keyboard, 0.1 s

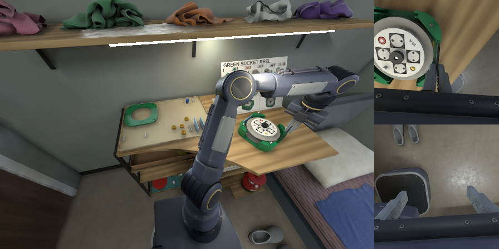R 419 467 -350, 0 100 0, 20 0 -98, 110. L 443 410 353, -2 100 -2, 62 0 -79, 3. Base. Head 78 47. Camera 1309, 0 73 68, 100 0 0

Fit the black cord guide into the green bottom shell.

L> f4 x3
